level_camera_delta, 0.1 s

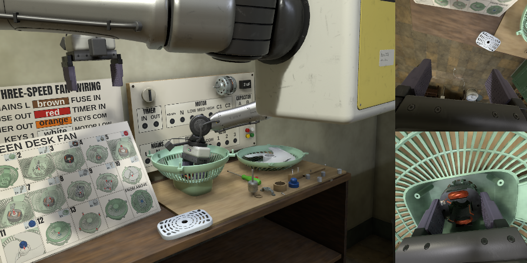R -40 373 1076, -20 97 -14, -57 0 82, 62. L -231 29 748, 0 100 0, 78 0 62, 94. Base. Camera 431, -1 20 98, 100 6 0

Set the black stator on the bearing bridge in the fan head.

R500502500500500500515
